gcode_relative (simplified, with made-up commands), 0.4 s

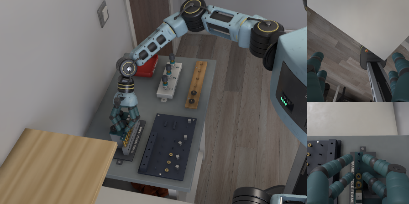R 556 -341 119, 33 47 -82, 82 -58 0, 15, tips 19 -16 131, 19 15 131, -19 15 131, -19 -15 131. L 443 260 285, 0 0 -100, 0 -100 0, 112, tips 19 66 131, 19 -66 131, -19 -66 131, -19 66 131. Base. Camera 628 460 1072, -16 -66 -73, -93 35 -11

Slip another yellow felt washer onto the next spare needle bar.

T1 G91 G1 X-29.0 Y29.0 Z18.1 A0.0 B0.0 C6.3 S18.1
